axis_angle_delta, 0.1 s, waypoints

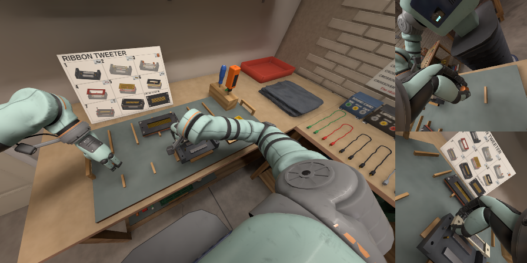R 416 -159 91, 1 -4 -100, 100 3 1, 19, tips 13 23 104, 17 54 106, 3 55 105. L 404 69 127, 0 0 -100, 79 61 0, 8, tips 13 -29 104, 18 -50 105, 4 -49 105. Base. Camera 133 -44 516, 52 -37 -77, -51 -86 7

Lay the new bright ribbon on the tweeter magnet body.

right position: -1.9 -1.8 -2.3; rotation: -0.13 0.13 -0.98 3.4; gripper: 0.5; thumb: 0.1 1.6 -0.5; index: -0.1 -1.1 -0.4; middle: 0.0 -0.4 -0.1
left position: 0.1 0.0 0.0; rotation: 0.06 -0.21 -0.98 0.2; gripper: 0.0; thumb: -0.1 -0.7 -0.2; index: 0.0 0.3 0.0; middle: 0.0 0.5 -0.2
base: 0.0 0.0 0.0
